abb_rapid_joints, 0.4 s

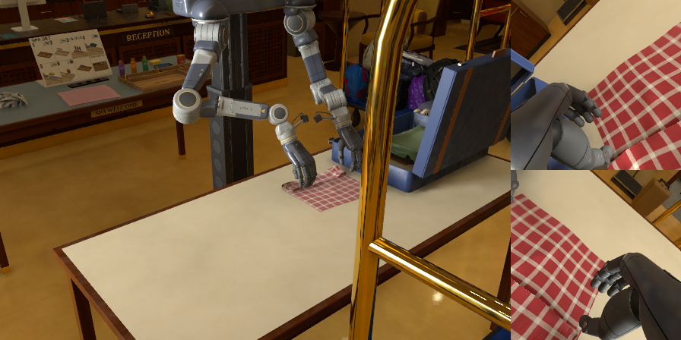R joints 51 52 -107 95 23 -58 62, 478 -130 65, -8 5 -100, 100 5 -8, 42, tips 15 18 124, 21 75 125, 4 75 125, -12 76 122, -28 78 109. L joints 26 22 -61 87 2 -70 33, 496 71 64, -8 1 -100, -99 8 8, 42, tips 15 -18 124, 21 -75 126, 4 -75 125, -12 -76 122, -28 -78 109. Torso joints 682. Base. Camera 1635 -1235 866, -71 55 -43, 62 78 -2
T_ROB_R: MoveAbsJ [51.0,52.2,-107.5,94.8,22.9,-58.5,62.2], vmax, fine, tool0;
T_ROB_R: g_MoveTo 41.6;
T_ROB_R: Set_thumb [14.9,18.4,124.4];
T_ROB_R: Set_index [20.8,74.8,125.4];
T_ROB_R: Set_middle [4.1,75.4,125.5];
T_ROB_R: Set_ring [-12.2,76.4,121.8];
T_ROB_R: Set_little [-28.0,77.6,109.3];
T_ROB_L: MoveAbsJ [26.3,21.6,-61.1,87.5,1.8,-70.1,32.6], vmax, fine, tool0;
T_ROB_L: g_MoveTo 42.3;
T_ROB_L: Set_thumb [14.8,-18.0,124.0];
T_ROB_L: Set_index [21.3,-75.5,125.6];
T_ROB_L: Set_middle [4.2,-75.2,125.1];
T_ROB_L: Set_ring [-12.4,-75.6,121.8];
T_ROB_L: Set_little [-27.5,-77.5,109.1];
Set_torso [682.2];
Set_base [0.0,0.0,0.0];

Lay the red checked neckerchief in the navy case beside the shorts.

T_ROB_R: MoveAbsJ [52.8,49.5,-109.4,94.4,14.7,-55.4,65.0], vmax, fine, tool0;
T_ROB_R: g_MoveTo 42.1;
T_ROB_R: Set_thumb [15.0,17.9,124.4];
T_ROB_R: Set_index [20.8,74.9,125.4];
T_ROB_R: Set_middle [4.1,75.3,125.5];
T_ROB_R: Set_ring [-12.2,76.2,121.8];
T_ROB_R: Set_little [-27.9,77.4,109.3];
T_ROB_L: MoveAbsJ [28.3,18.2,-62.2,87.5,-3.6,-63.8,32.9], vmax, fine, tool0;
T_ROB_L: Set_thumb [14.9,-17.9,124.0];
T_ROB_L: Set_middle [4.2,-75.1,125.1];
T_ROB_L: Set_ring [-12.4,-76.4,121.7];
T_ROB_L: Set_little [-27.5,-77.7,109.1];
